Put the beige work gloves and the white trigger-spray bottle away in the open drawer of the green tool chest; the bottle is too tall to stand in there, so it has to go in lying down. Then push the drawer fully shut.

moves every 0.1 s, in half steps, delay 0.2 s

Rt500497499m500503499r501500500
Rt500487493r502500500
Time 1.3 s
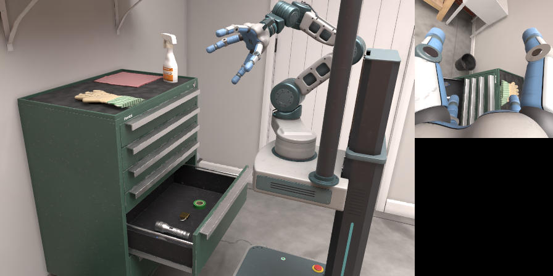C522 R514545542426550454441484579160t500407658i593500658m500593658r407500658e617540562

Rr519500506
Rr519500506
Rr519500505
Rr520500504
Rr520500502
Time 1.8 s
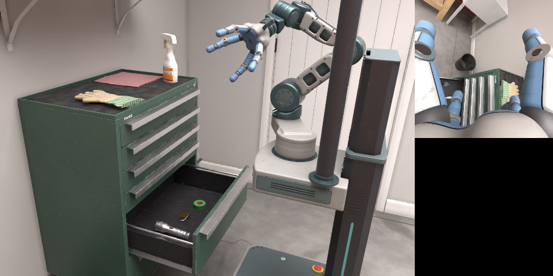C522 R514545542426550454440484579160t500394651i593500658m500596657r425500663e617540562

Rr520500501
Rr520500500
Rr520500499
Rr519500498
Rr519500497
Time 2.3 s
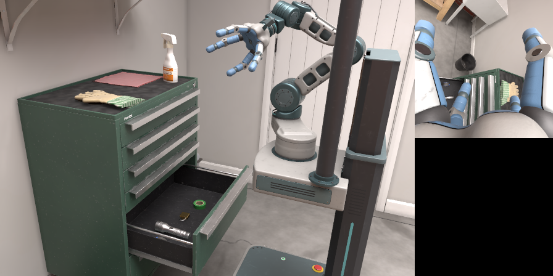C522 R514545542426550454440484579160t500394651i593500658m500596657r454500665e617540562

Rr519500495
Rr519500494
R495502502501502498500r518500493
R476508512498508493500r518500492e489500524
R455514523497514486500r517500491e473494530
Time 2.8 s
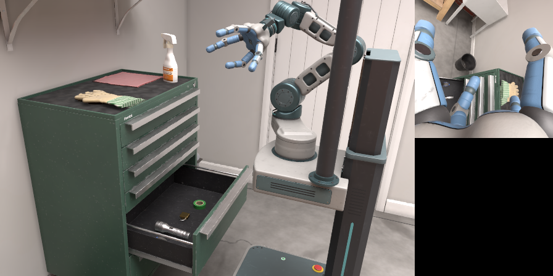C522 R514546542426550455441484579160t500394651i593500658m500596657r482500659e617541562

R436520533497520480500r516500490
R425522539498526478500r516500490
R419526542498530478500r515500489
R417526543498530478500r514500488
R417526543498532478500r513500487
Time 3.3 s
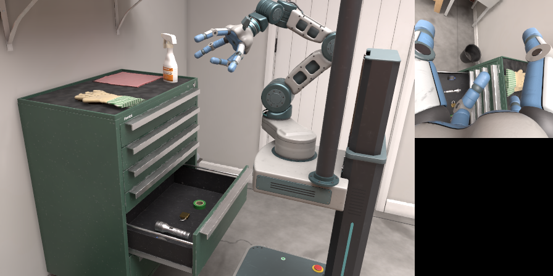C522 R498551551428561467455495589160t500394651i593500658m500596657r506500645e604537567

R417526543498532478500r511500488
R417526543499532480500r508500490
R417526543501534481500r505500492
R417526543500534483500r503500493
R417526543500534483500r502500494
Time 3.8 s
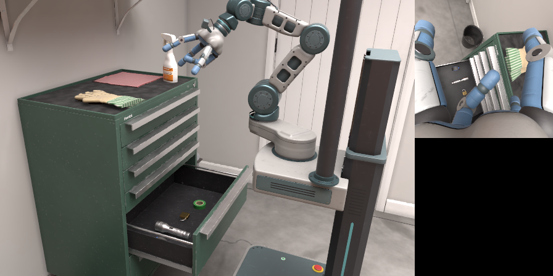C522 R476558563435575484481504598160t500394651i593500658m500596657r521500628e584531564

R416524545501536486500r501500494
R415526542503536486500r501500494
R417526543503536486500r501500494
R419526543502536488500r501500494
R419526543504536491500r501500494
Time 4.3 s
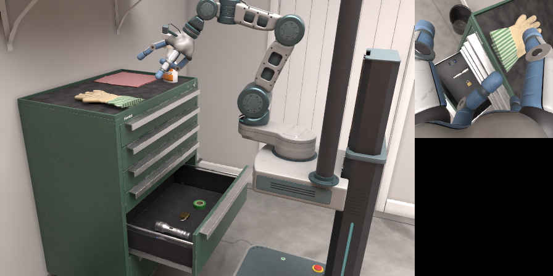C522 R455566574446584503512505599160t500394651i593500658m500596657r524500619e560523559

R423524539505534491500r501500494
R436520533505528493500r500500494
R451514526506522496500r500500494
R475508516504512500500r500500494
Rr500500494
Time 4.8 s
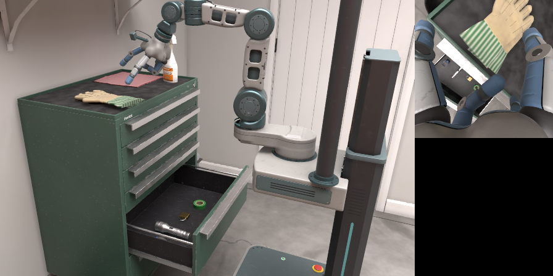C522 R438571584456588518538501592160t500394651i593500658m500596657r525500610e536520556

Rr500500494
Rr499500494
Rr499500494
Rr499500495
R499498502
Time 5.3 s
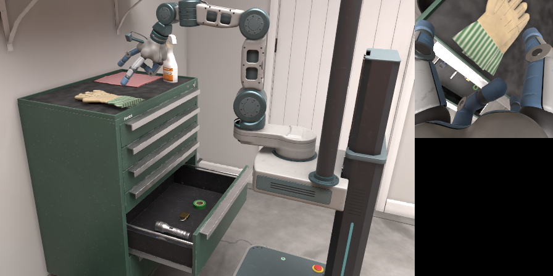C522 R437572585456587520540500592160t500394651i593500658m500596657r524500601e535520555

hold
R499498502
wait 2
R497502501
R477510508
R455520517
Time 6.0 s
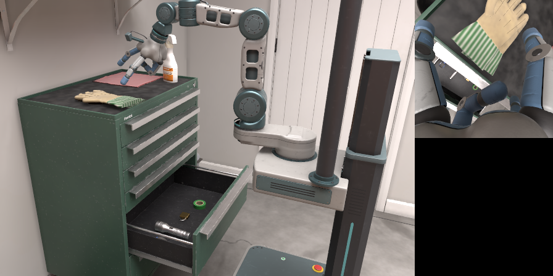C522 R436572585456587520540500592160t500394651i593500658m500596657r523500598e535520555

R433530523
R421534527
R416536529
R413538531
R420536529
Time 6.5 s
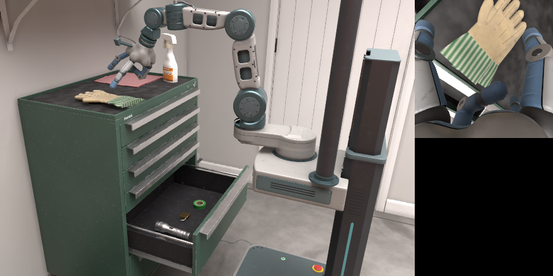C522 R424577590456588520540500592160t500394651i593500658m500596657r523500598e522522559

R430534526
R447530520
R464526514
R480524507
R490526505
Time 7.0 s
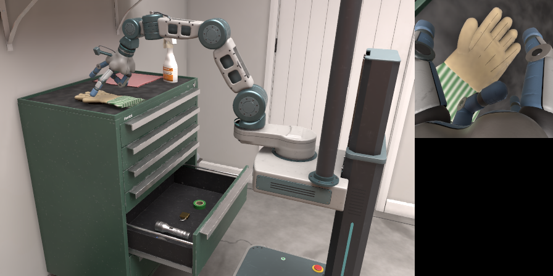C522 R404587597456588519540500592160t500394651i593500658m500596657r523500598e501531565

R497528501
R500526500
R500516500
R500506500
hold
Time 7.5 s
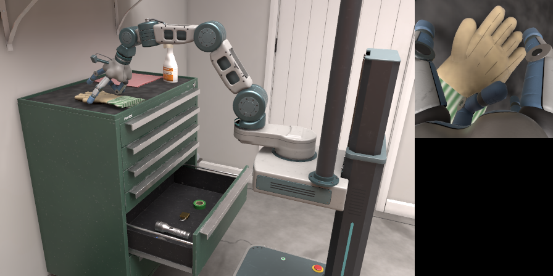C522 R402594598456587520540500592160t500394651i593500658m500596657r523500598e500532565

hold
hold
Rt500513507m500501499
Rt500520508m500484506
Rt500530510m500481506
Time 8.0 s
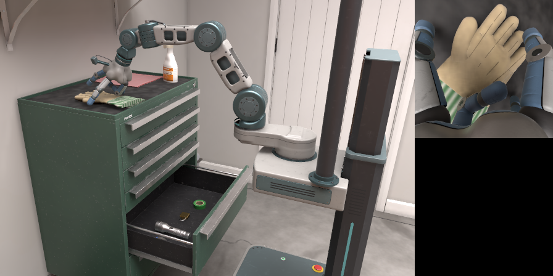C522 R402594598456587520540500592160t500394651i593500658m500596657r523500598e500532565

Rt500530507m500481506
Rt500535505m500483504
Rt500535503m500480504
Rt500535501
Rt500535500
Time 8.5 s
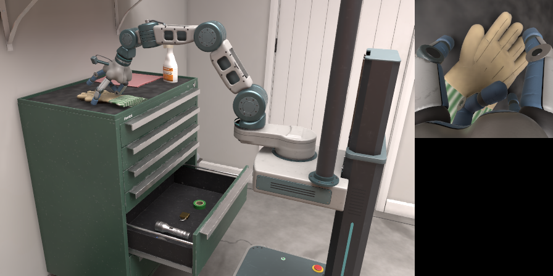C522 R402594598455587519540500592145t500426662i593500658m500590659r523500598e500532565

Rt500533498
Rm500474507
Rt500525497m500472507
hold
hold
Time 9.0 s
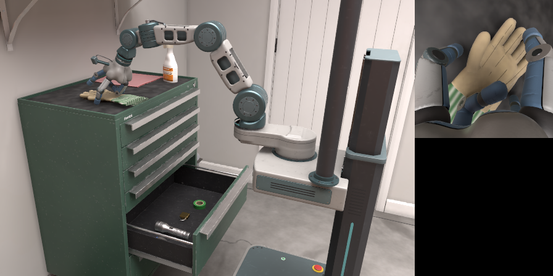C522 R402594598455587519540500592133t500441662i593500658m500593658r523500598e500532565

R499468491
R504440480
R530428467497500501500
R559432459494500500500
R583440457492502499500
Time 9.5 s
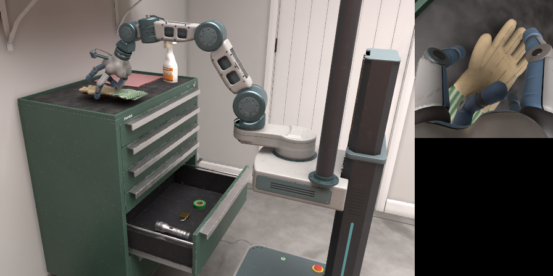C522 R404585594455587519540501592125t500445662i593500658m500588659r523500598e503530563

R595452455492502499500
R601462456490500498500
R605466457489500500500
R604466459489500500500
R605466457490500498500
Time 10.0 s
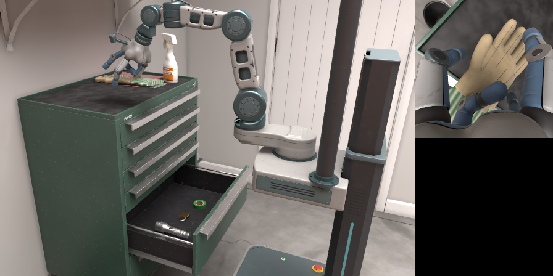C522 R428573582454588512541508591120t500447662i593500658m500585660r523500598e528521558

R605468462490500498500
R609470467492500499500
R612474482493500502500
R614480493495498502500
R616488511497498503500
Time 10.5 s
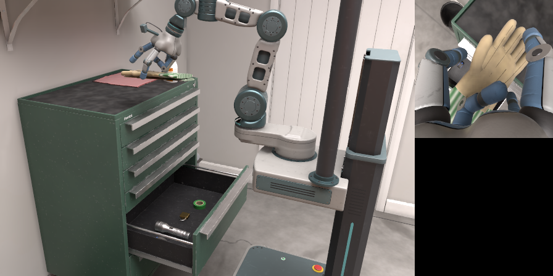C522 R452565573453588507541515590117t500448662i593500658m500584661r523500598e550521555

R616492522499496504500
R616496528500496504500
R614502532500496504500
R603522538500496500500
R585546546499496491500
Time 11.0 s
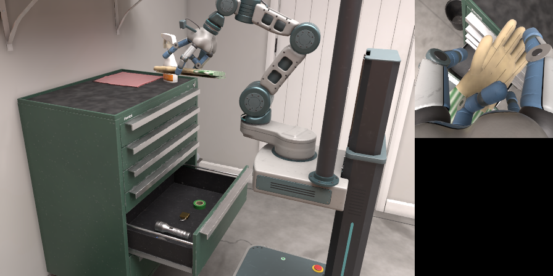C522 R485563577447585505537518591115t500449662i593500658m500583661r523500598e584533560

R551572550498498482500
R519592550499498476500
R500602549498498471500
R494604549498500471500
R492604548498502473500
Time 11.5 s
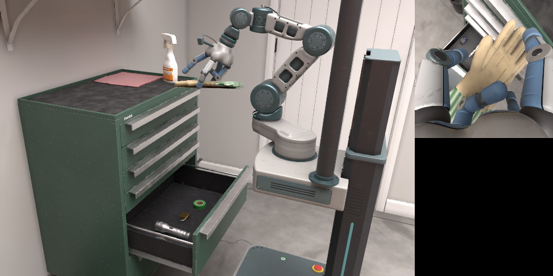C522 R497582590461592502537514592114t500450662i593500658m500582661r523500598e588531562

R490604548499500474500
R489604549500500472500
R491602550500500472500
R490602548499500474500
R491596546501500477500
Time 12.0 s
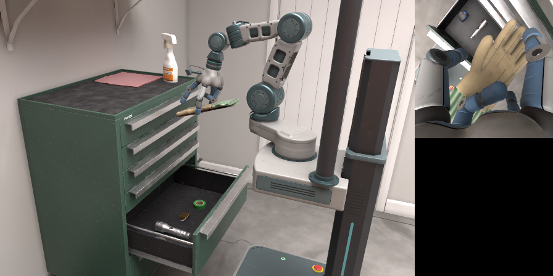C522 R496610602485599499539507592113t500450662i593500658m500582661r523500598e565522570

R492582538502500479500
R493562529502500484500
R495534517
hold
R500498500
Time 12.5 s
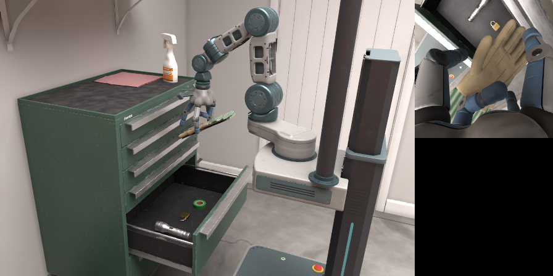C522 R494629611501600498540501592113t500450662i593500658m500581661r523500598e543521582

hold
hold
hold
hold
R500506500501500498500e502508505
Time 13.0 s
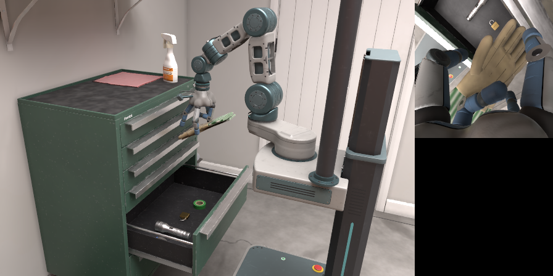C522 R494629611501600499540501592112t500450662i593500658m500581661r523500598e543521581

R500518500e502520505
R500532500e501534503
R500544500e499542502
R500554500e495546502
R500552500e495546502
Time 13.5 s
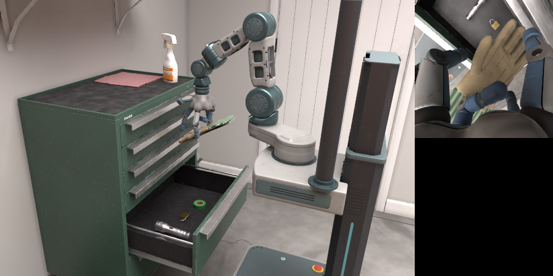C522 R494636611502600499540500592112t500450662i593500658m500581661r523500598e543527582

R500544500e500544500
R500542500e500542500
R500540500e501542498
R500542500e501542498
R500540500e503542499
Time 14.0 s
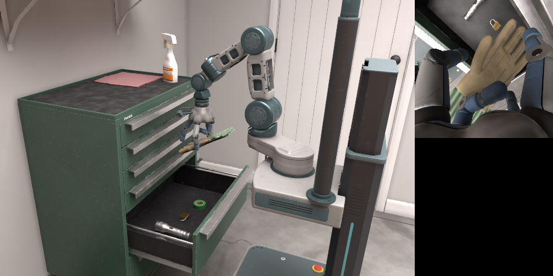C522 R494648611502600499540500592112t500450662i593500658m500581661r523500598e542538583

R500542500e500542500
R500540500e503542499
R500540500e503542499
R500538500e503542499
R500532500e506540496
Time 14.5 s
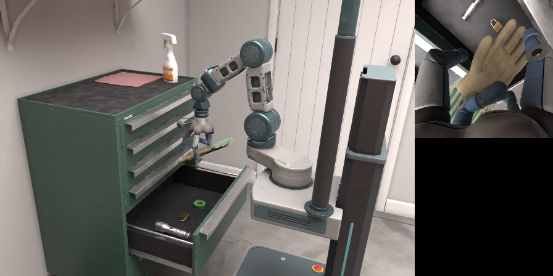C522 R494659611502600499540500592112t500450662i593500658m500581662r523500598e542550583

R500518500e508530495
hold
hold
hold
hold
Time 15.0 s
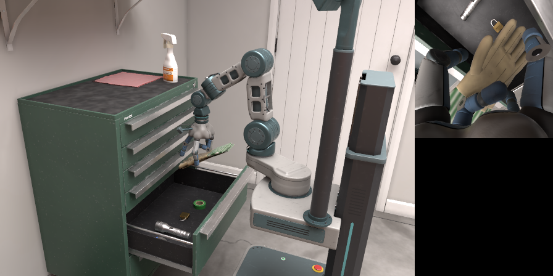C522 R494664611502600499540500592112t500450662i593500658m500581662r523500598e543556582

hold
R498528499501500503500
R496560499502500507500
R494584498503500510500
R494592500505500510500
R491598501506500511500
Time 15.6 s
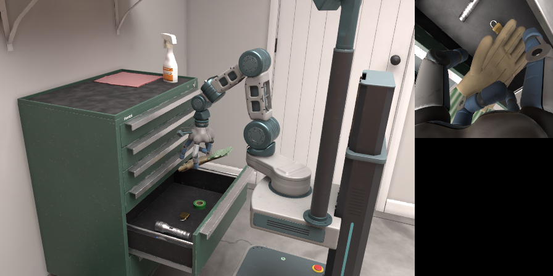C522 R494672611499600500540501592112t500450662i593500658m500581662r523500598e538557585

R489598502506500513500
R486594503506500513500
R484588507506500513500
R482588508506500513500
R484586507505502515500
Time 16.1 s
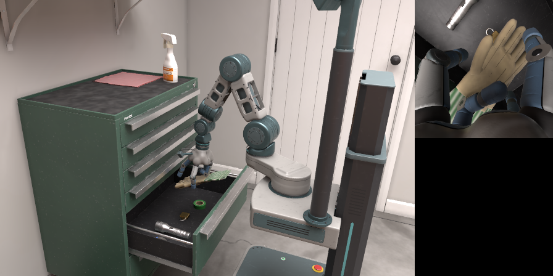C522 R490697612489599504540501592112t500450662i593500658m500581662r523500598e519567596

R487582506507502516500
R492578503507500516500
R495574502509500516500
R500572500509500516500
R503566499507500516500
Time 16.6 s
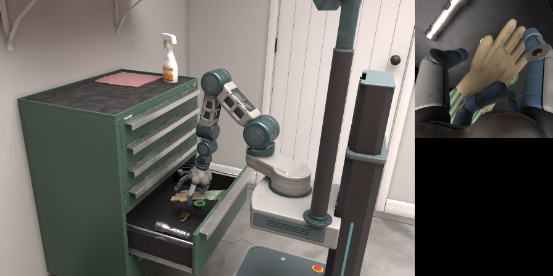C522 R487719613477597509540501592112t500450662i593500658m500581662r523500598e504586607

R503560499505500515500
R502548501504500512500
R503538499503500508500
R503532499503500508500
R501528498e496538500
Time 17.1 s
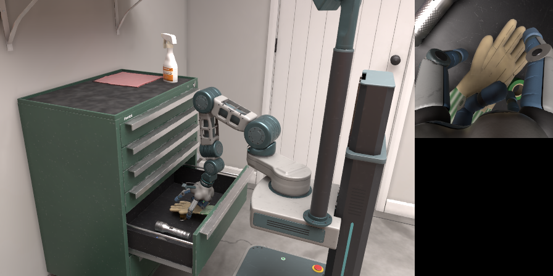C522 R487735614466593514540501592112t500450662i593500658m500581662r523500598e499604612

R503518499501500503500e498522493
Re500508496
hold
hold
hold
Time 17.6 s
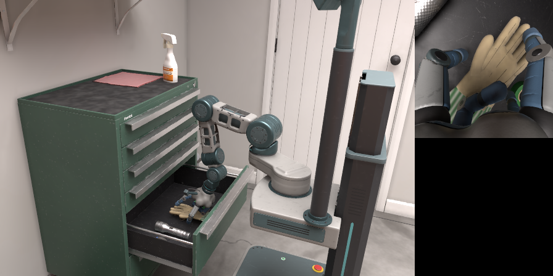C522 R487739613463591516540500592112t500450662i593500658m500581662r523500598e498609612

hold
Rt500474497m500503500
Rt500466497m500501501
Rt500466496m500501501
Rt500472492m500505499
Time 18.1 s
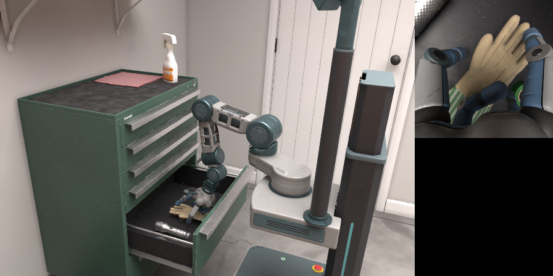C522 R487739613463591516540500592122t500439661i593500658m500580662r523500598e498609612

R500500500t500490497m500508498
Rt500500499m500511496
Rt500506502m500512495
Rt500509502m500512495
Rt500510501m500507496
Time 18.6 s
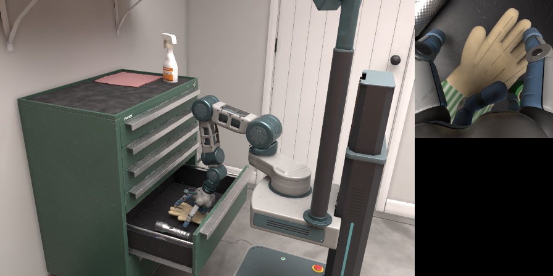C522 R487739613463592516540500592160t500410656i593500658m500591660r523500598e498609612

Rt500510501
Rt500507500m500504497
Rt500504500m500500499
hold
Rt500503500
